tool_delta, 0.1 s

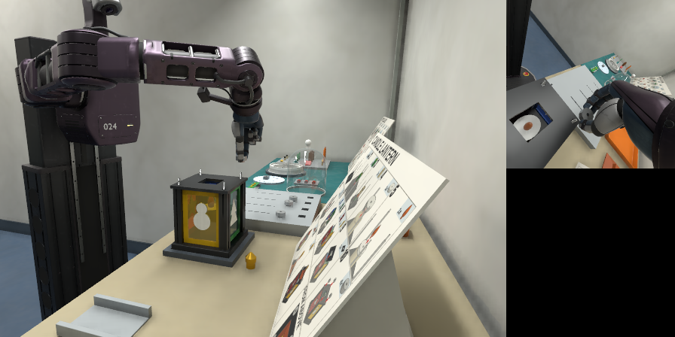R -24 115 707, 0 100 1, 6 -1 100, 17, tips 13 24 104, 20 54 106, 5 54 105, -8 34 48, -18 34 43. Base. Camera 287, 0 20 98, 100 -2 0

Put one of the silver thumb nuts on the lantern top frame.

R500499516501500498485t502516495i499492498m500494498r500500500l500500500 B500500500
